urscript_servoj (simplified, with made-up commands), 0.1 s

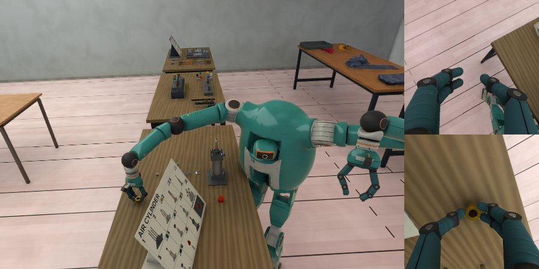R joints 82 54 -76 41 -85 81 -101, 600 -419 33, 0 -2 -100, 27 -96 1, 23, tips 0 -20 146, 12 18 147, -12 23 147. L joints 131 121 -88 127 -77 94 -47, 331 421 338, 42 8 -91, 16 -99 -2, 30, tips 0 24 146, 12 -23 147, -12 -23 147. Torso joints 480. Base. Camera 1110 440 940, -66 -55 -51, -63 78 -3
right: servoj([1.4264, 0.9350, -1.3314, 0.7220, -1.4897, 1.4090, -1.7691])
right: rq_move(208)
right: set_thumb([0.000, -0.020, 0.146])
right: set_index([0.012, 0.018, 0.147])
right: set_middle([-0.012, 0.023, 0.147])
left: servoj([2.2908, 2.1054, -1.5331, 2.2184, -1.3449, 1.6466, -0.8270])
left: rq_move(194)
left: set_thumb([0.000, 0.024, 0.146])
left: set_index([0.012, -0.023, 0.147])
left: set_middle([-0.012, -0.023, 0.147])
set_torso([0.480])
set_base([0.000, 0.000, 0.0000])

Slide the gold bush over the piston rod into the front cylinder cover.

right: servoj([1.4413, 0.9499, -1.3298, 0.7407, -1.4889, 1.4265, -1.7604])
right: rq_move(255)
right: set_thumb([0.000, -0.003, 0.139])
right: set_index([0.012, 0.009, 0.143])
right: set_middle([-0.012, 0.009, 0.143])
left: servoj([2.2911, 2.1065, -1.5328, 2.2188, -1.3446, 1.6470, -0.8275])
left: set_thumb([0.000, 0.025, 0.146])
